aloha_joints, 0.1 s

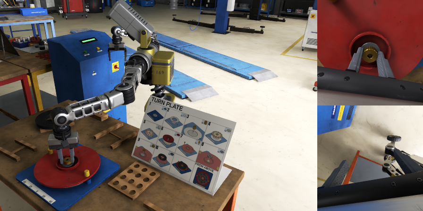R joints 92 77 -74 122 -81 104 -59, 341 -322 182, 1 0 -100, -97 -26 0, 104. L joints 94 103 -99 59 -88 85 -112, 198 731 70, 0 0 -100, 93 38 0, 32. Torso joints 414. Base. Camera -359 1551 793, 18 -87 -45, -98 -21 1
[1.638, 1.791, -1.724, 1.026, -1.540, 1.487, -1.948, 0.29, 1.601, 1.352, -1.297, 2.137, -1.405, 1.820, -1.029, 0.95, 0.414, 0.000, 0.000, 0.000]

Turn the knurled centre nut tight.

[1.684, 1.795, -1.748, 1.036, -1.560, 1.498, -2.455, 0.00, 1.601, 1.352, -1.297, 2.136, -1.405, 1.821, -1.030, 0.95, 0.414, 0.000, 0.000, 0.000]
